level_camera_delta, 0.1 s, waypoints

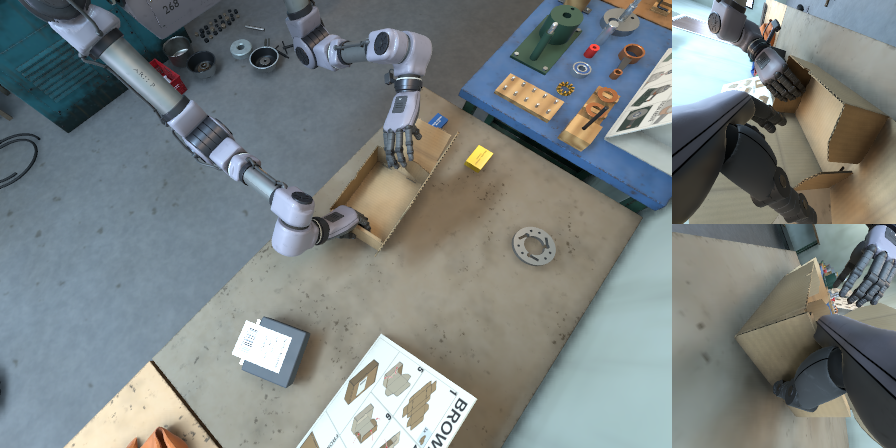R 9 783 268, 45 87 -18, 55 -12 83, 3, tips 13 41 123, 22 59 124, 5 60 125, -12 61 122, -31 63 109. L 148 686 462, 39 81 -44, 63 11 77, 96, tips 15 12 123, 26 -104 125, 5 -106 126, -16 -100 123, -38 -95 107. Base. Camera 802, -5 93 35, 100 5 0

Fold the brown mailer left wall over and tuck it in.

R497510502499500499497t507534480i499483493m500491496r500494498l500497499 L500500504500500500500t500496501i500502500m500501500r499497499l499496498 B500500500
